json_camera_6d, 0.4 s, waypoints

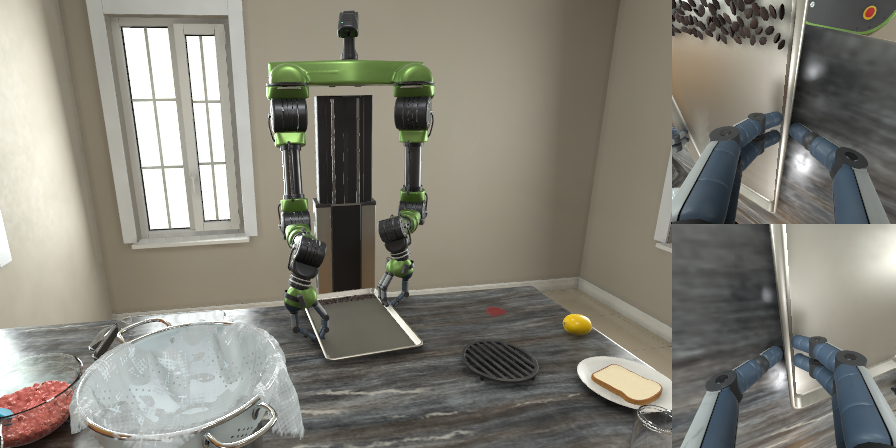R -57 307 1189, 35 92 16, 92 -37 14, 10, tips 0 -10 145, 12 17 147, -12 17 147. L 170 250 1374, -32 95 -2, 90 30 32, 8, tips 0 14 144, 12 -10 147, -12 -10 147. Camera 633, -2 -96 -27
{"right": {"position": [-0.057, 0.307, 1.189], "rotation": [-0.194, -0.099, 0.976, 0.916, -0.373, 0.145], "gripper": 0.010, "thumb": [0.000, -0.010, 0.145], "index": [0.012, 0.017, 0.147], "middle": [-0.012, 0.017, 0.147]}, "left": {"position": [0.170, 0.250, 1.374], "rotation": [-0.313, -0.087, 0.946, 0.896, 0.304, 0.324], "gripper": 0.008, "thumb": [0.000, 0.014, 0.144], "index": [0.012, -0.010, 0.147], "middle": [-0.012, -0.010, 0.147]}}

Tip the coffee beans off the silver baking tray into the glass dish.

{"right": {"position": [-0.056, 0.311, 1.190], "rotation": [-0.194, -0.101, 0.976, 0.915, -0.377, 0.143], "gripper": 0.004, "thumb": [0.000, -0.006, 0.146], "index": [0.012, 0.013, 0.146], "middle": [-0.012, 0.013, 0.146]}, "left": {"position": [0.170, 0.253, 1.375], "rotation": [-0.313, -0.089, 0.946, 0.896, 0.304, 0.325], "gripper": 0.000, "thumb": [0.000, 0.001, 0.138], "index": [0.012, 0.003, 0.141], "middle": [-0.012, 0.003, 0.141]}}
